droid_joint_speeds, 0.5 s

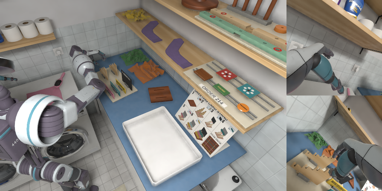R joints 69 4 -57 62 -10 -102 68, 885 -62 219, 11 -41 -90, 74 -58 35, 44, tips 21 25 153, 30 90 154, 6 90 154. L joints -22 32 39 126 46 -26 59, 501 545 292, 83 -42 -37, -54 -75 -37, 119, tips 21 14 152, 30 -130 154, 6 -130 154. Torso joints 568. Base. Camera -378 -734 1201, 67 14 -72, 20 -98 0

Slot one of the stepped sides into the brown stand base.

[-0.06, -0.01, -0.05, -0.06, -0.01, 0.07, 0.08, 0.63, 0.000, 0.000, 0.000, 0.000, 0.000, 0.000, 0.000, 0.000, 0.000, 0.00, 0.00, 0.00, 0.00, 0.00, 0.00, 0.00, 0.00, 0.000, 0.000, 0.000, 0.000, 0.000, 0.000, 0.000, 0.000, 0.000, 0.000, 0.000, 0.000, 0.000]
